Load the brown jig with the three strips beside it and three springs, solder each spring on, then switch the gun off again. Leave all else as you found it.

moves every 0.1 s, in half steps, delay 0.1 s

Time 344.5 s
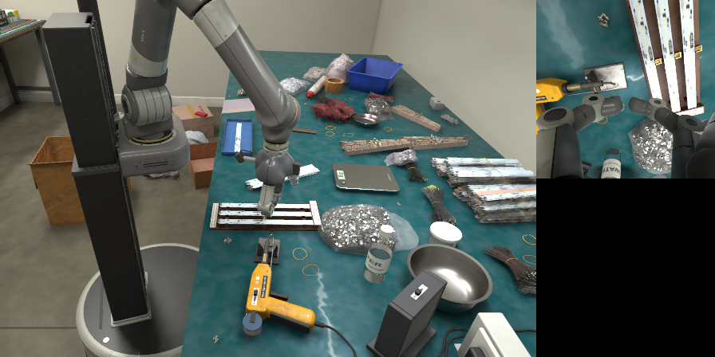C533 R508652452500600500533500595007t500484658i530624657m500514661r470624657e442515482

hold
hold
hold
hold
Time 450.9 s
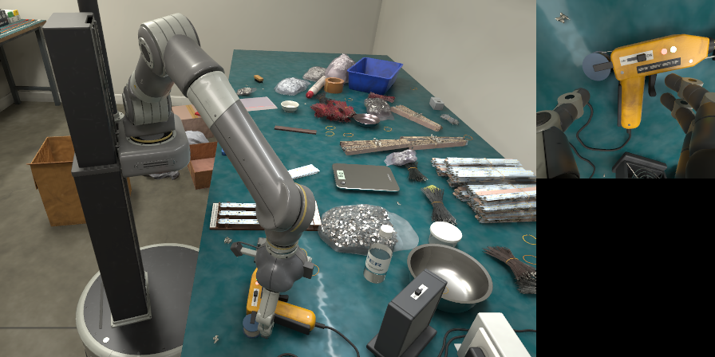C533 R506663384502600508536492593105t500435676i530563678m500563678r470625657e447543443

R437502494
R470520496
R492522498
R497514499
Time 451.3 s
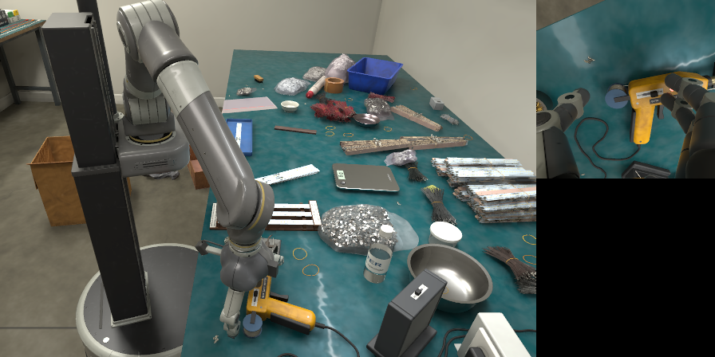C533 R494665383502600508536492593105t500435676i530563678m500563678r470625657e443541442

R499506498
R500504500
R501504497
R499502494m500499500
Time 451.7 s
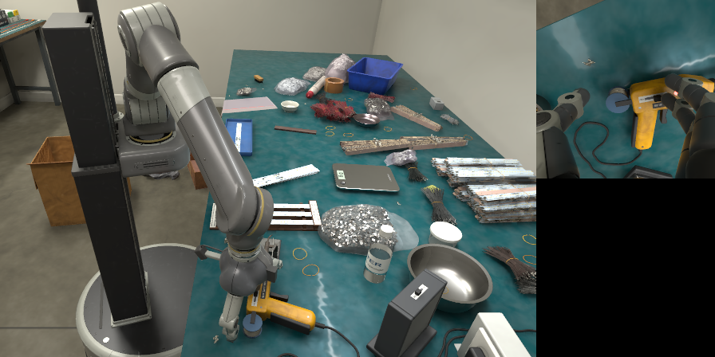C533 R494666383501600508536492593106t500435676i530563678m500564678r470625657e443542442

R499502489
R498502488
R499502489m500497500
R500500491m500497500
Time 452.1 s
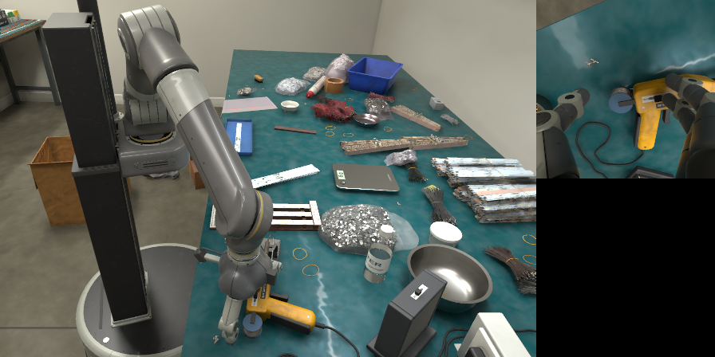C533 R493666381501600509536491593107t500435676i530563678m500565678r470625657e443543441

R499500494m500497500
R500502496
hold
R499500498
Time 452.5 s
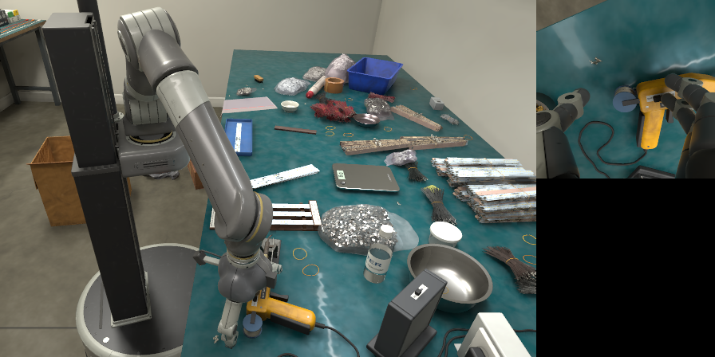C533 R493667379501600508536492593106t500435676i530563678m500564678r470625657e443544440

R500494500
R500488500m500497501
R500474500m500497501
R500460500m500500501
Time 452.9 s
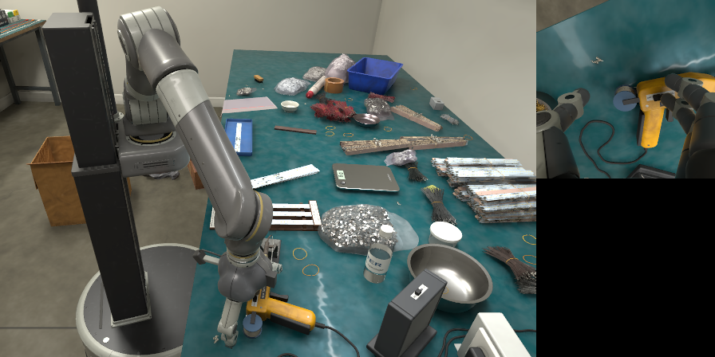C533 R493665379501600508536492593104t500435676i530563678m500562678r470625657e443543441

R500438500m500501500
R500424500
R500428500
R501446502
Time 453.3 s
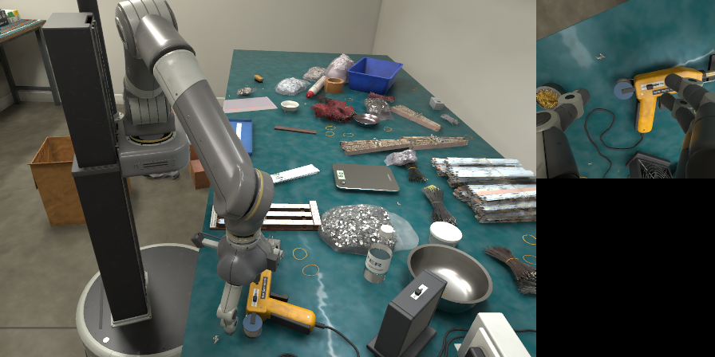C533 R493651379502600508536492593105t500435676i530563678m500563678r470625657e441537446

R501472502
R500490500
hold
hold
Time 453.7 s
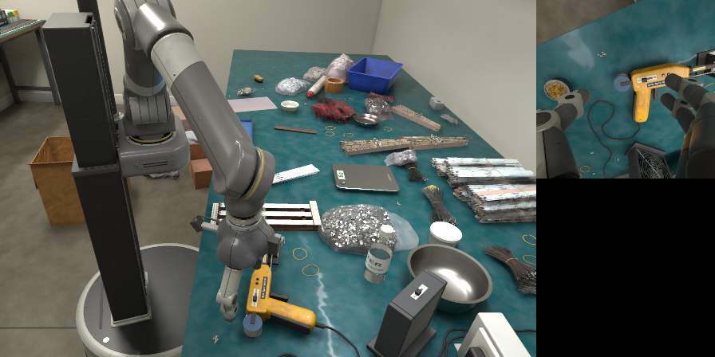C533 R493645379501600508536492593105t500435676i530563678m500563678r470625657e441536447

hold
hold
hold
hold
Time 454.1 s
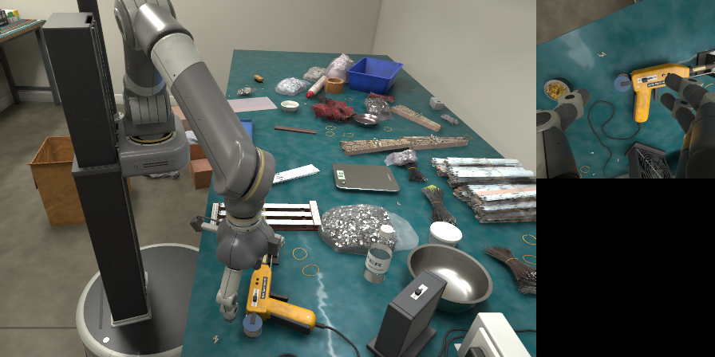C533 R493645379501600508536492593105t500435676i530563678m500563678r470625657e441536447

hold
hold
hold
hold
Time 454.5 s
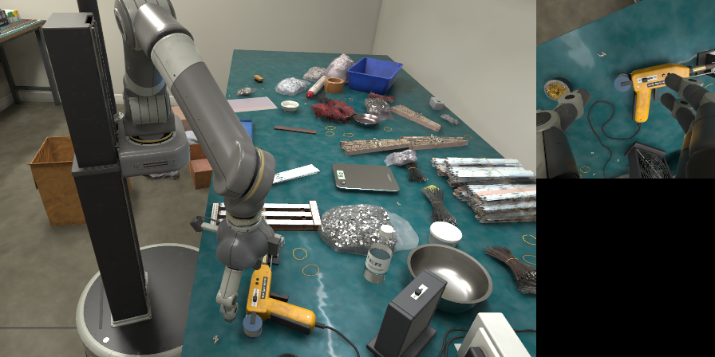C533 R493645379501600508536492593105t500435676i530563678m500563678r470625657e441536447

hold
hold
hold
hold
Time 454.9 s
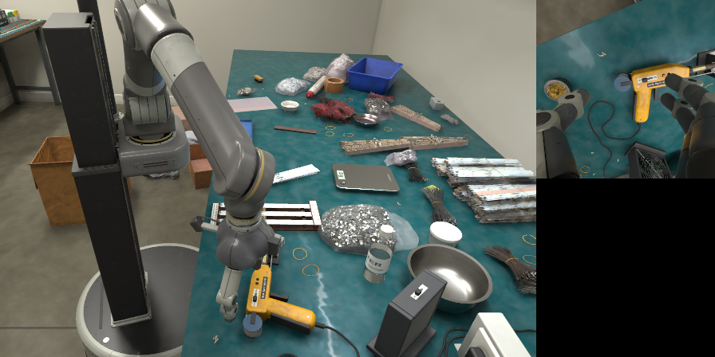C533 R493645379501600508536492593105t500435676i530563678m500563678r470625657e441536447

hold
hold
hold
hold
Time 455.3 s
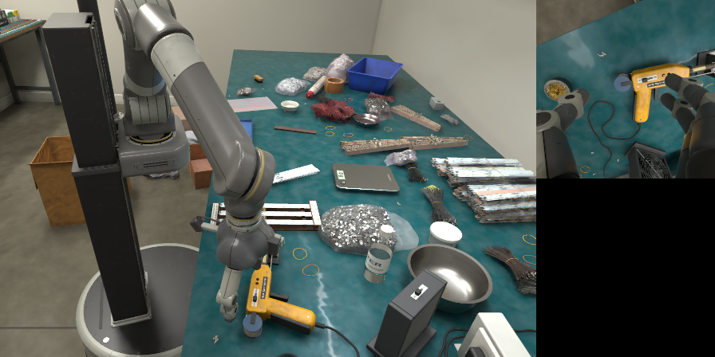C533 R493645379501600508536492593105t500435676i530563678m500563678r470625657e441536447

hold
hold
hold
hold
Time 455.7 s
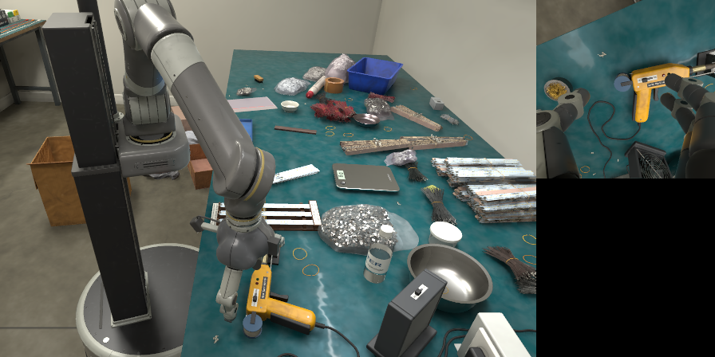C533 R493645379501600508536492593105t500435676i530563678m500563678r470625657e441536447

hold
hold
hold
hold
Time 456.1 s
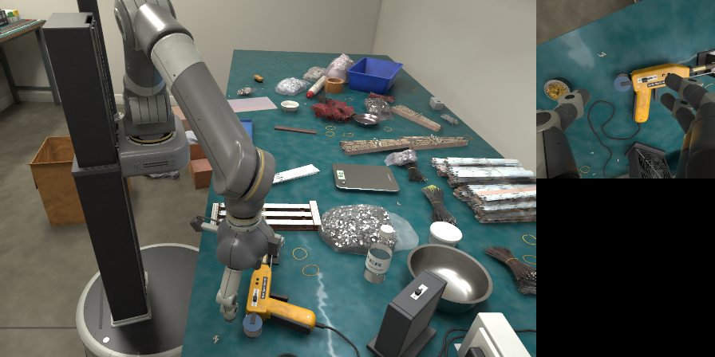C533 R493645379501600508536492593105t500435676i530563678m500563678r470625657e441536447

hold
hold
hold
hold
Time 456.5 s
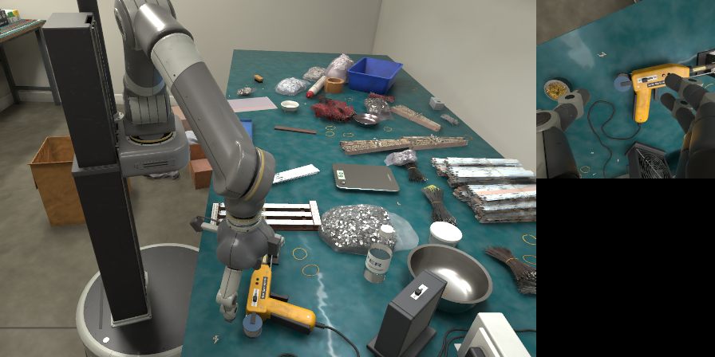C533 R493645379501600508536492593105t500435676i530563678m500563678r470625657e441536447

hold
hold
hold
hold
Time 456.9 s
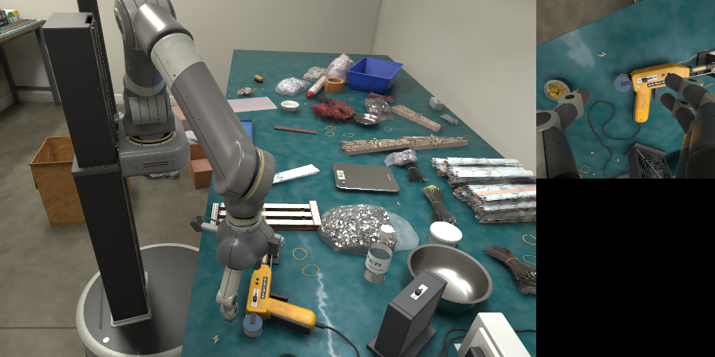C533 R493645379501600508536492593105t500435676i530563678m500563678r470625657e441536447

hold
hold
hold
hold
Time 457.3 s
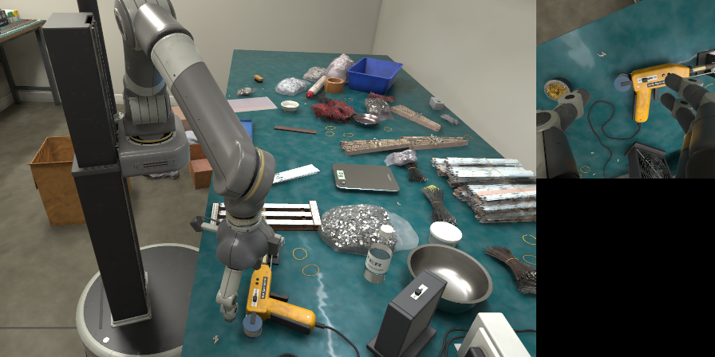C533 R493645379501600508536492593105t500435676i530563678m500563678r470625657e441536447

hold
hold
hold
hold
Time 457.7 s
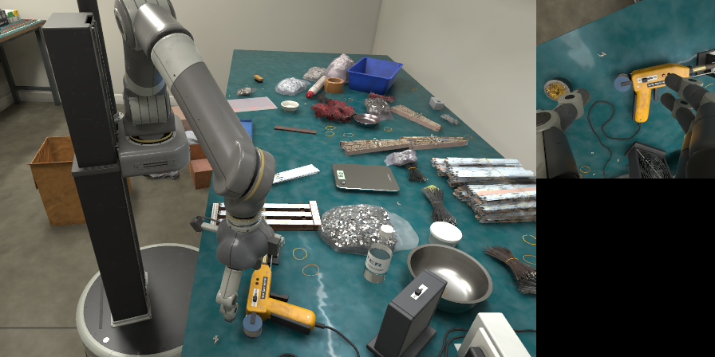C533 R493645379501600508536492593105t500435676i530563678m500563678r470625657e441536447

hold
hold
hold
hold
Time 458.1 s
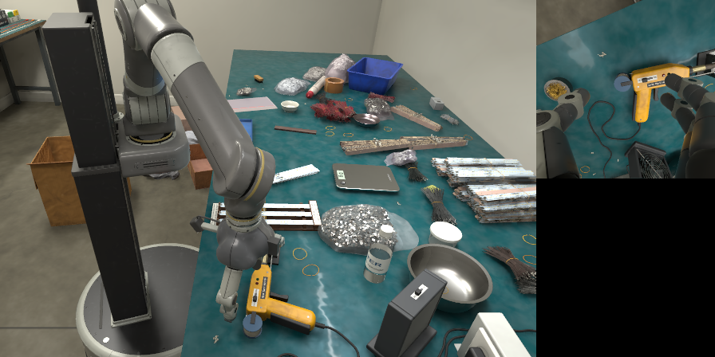C533 R493645379501600508536492593105t500435676i530563678m500563678r470625657e441536447

hold
hold
hold
hold
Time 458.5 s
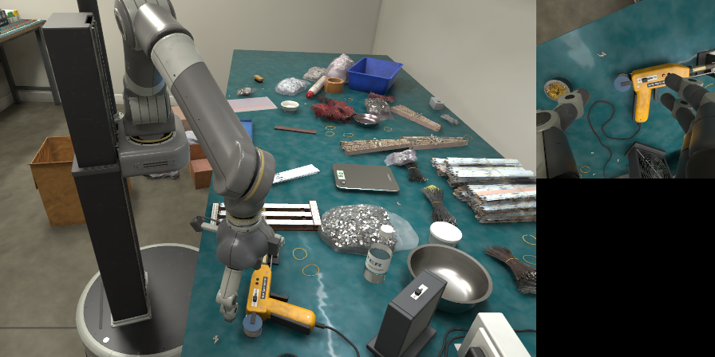C533 R493645379501600508536492593105t500435676i530563678m500563678r470625657e441536447

hold
hold
hold
hold
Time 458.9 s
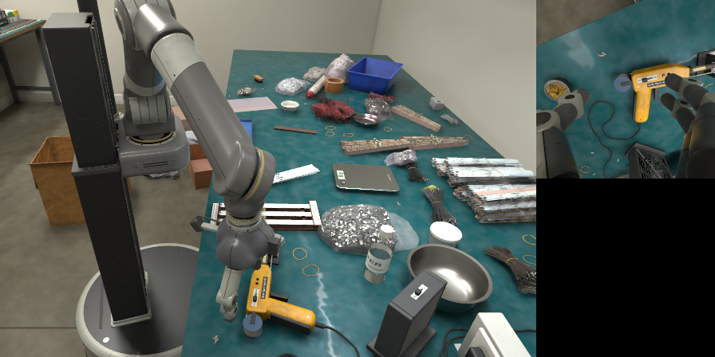C533 R493645379501600508536492593105t500435676i530563678m500563678r470625657e441536447

hold
hold
hold
hold
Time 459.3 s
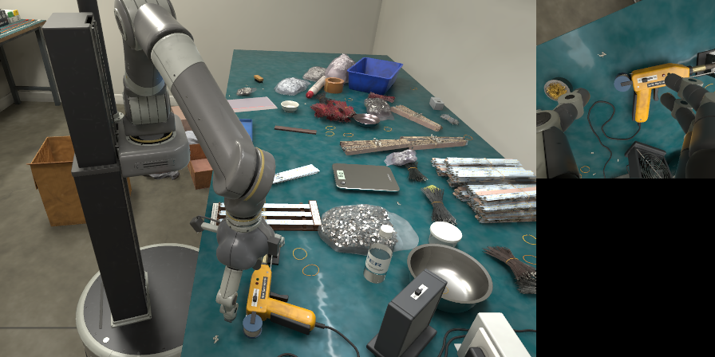C533 R493645379501600508536492593105t500435676i530563678m500563678r470625657e441536447

hold
hold
hold
hold
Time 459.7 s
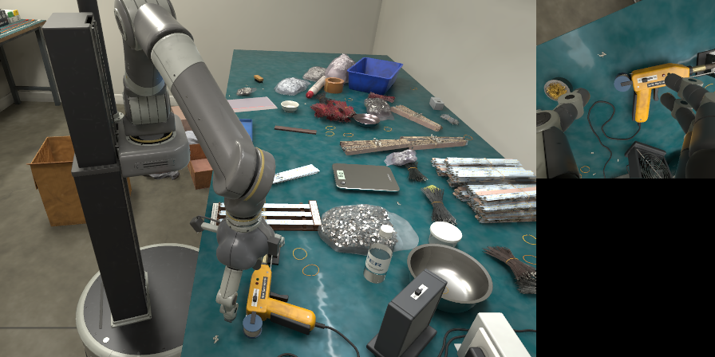C533 R493645379501600508536492593105t500435676i530563678m500563678r470625657e441536447

hold
hold
hold
hold
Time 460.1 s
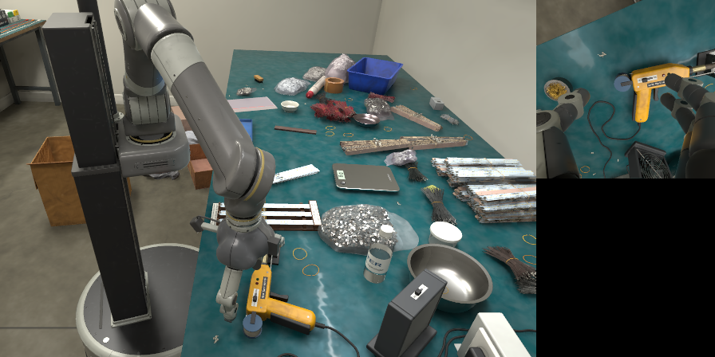C533 R493645379501600508536492593105t500435676i530563678m500563678r470625657e441536447

done
